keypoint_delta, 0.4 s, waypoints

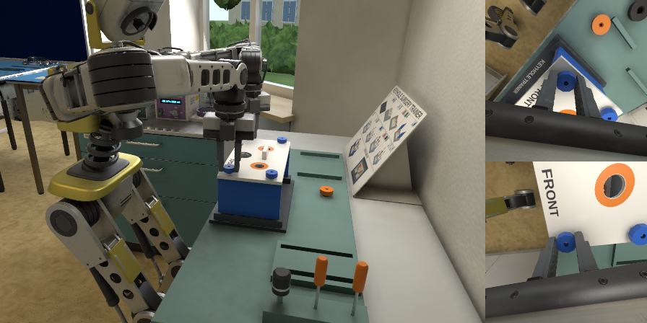R -23 330 762, 0 100 0, 100 0 -8, 25. L 25 331 1001, 0 100 0, 94 0 33, 25. Base. Camera 496, 1 39 92, 100 -2 0

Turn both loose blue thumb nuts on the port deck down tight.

R500501499485500490514500510 L500500500510500515490500485
